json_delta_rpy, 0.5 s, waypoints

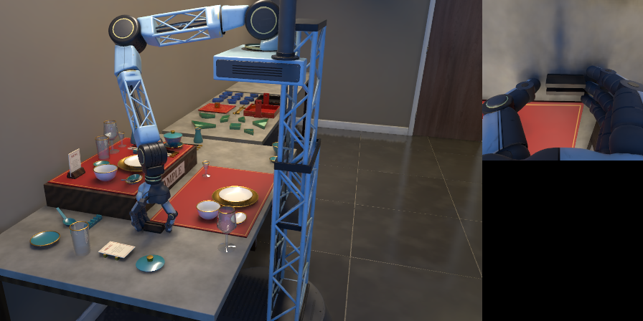R 368 335 25, 2 0 -100, 100 -1 2, 81, tips 0 -54 176, 30 50 178, 0 50 178, -30 50 178. Base. Camera -301 1575 826, 25 -90 -37, -96 -27 2

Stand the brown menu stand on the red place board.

{"arm": {"position": {"x": 0.1, "y": -0.8, "z": -3.2}, "grip": 0.37, "thumb": {"thumb_x": 0.0, "thumb_y": 14.1, "thumb_z": 0.0}, "index": {"index_x": 0.0, "index_y": -8.1, "index_z": 0.0}, "middle": {"middle_x": 0.0, "middle_y": -12.7, "middle_z": 0.0}, "ring": {"ring_x": 0.0, "ring_y": -7.7, "ring_z": 0.0}}}
